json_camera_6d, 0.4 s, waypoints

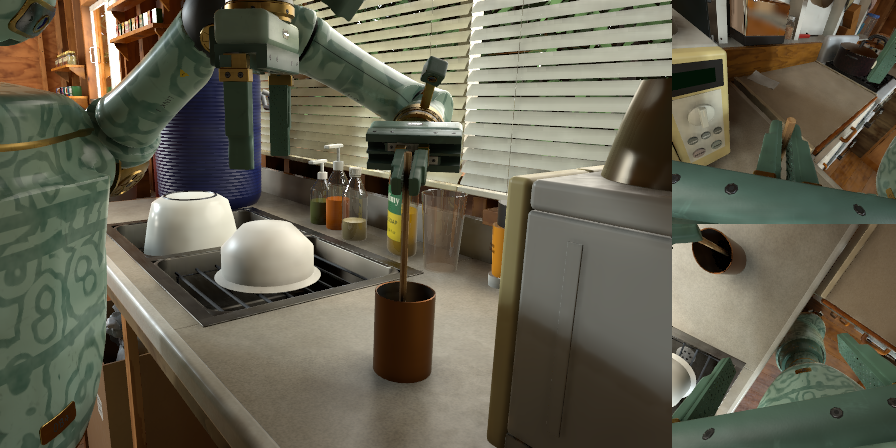R -72 -73 507, -1 97 23, -18 23 -96, 110. L 74 -45 551, -22 52 -82, -97 -6 22, 7. Camera 320, 1 -97 -23
{"right": {"position": [-0.072, -0.073, 0.507], "rotation": [0.985, 0.051, -0.168, -0.175, 0.227, -0.958], "gripper": 0.110}, "left": {"position": [0.074, -0.045, 0.551], "rotation": [-0.062, -0.851, -0.522, -0.974, -0.062, 0.217], "gripper": 0.007}}

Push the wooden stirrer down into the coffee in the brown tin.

{"right": {"position": [-0.071, -0.073, 0.507], "rotation": [0.984, 0.051, -0.168, -0.175, 0.227, -0.958], "gripper": 0.110}, "left": {"position": [0.075, -0.030, 0.556], "rotation": [-0.063, -0.850, -0.524, -0.974, -0.062, 0.217], "gripper": 0.000}}
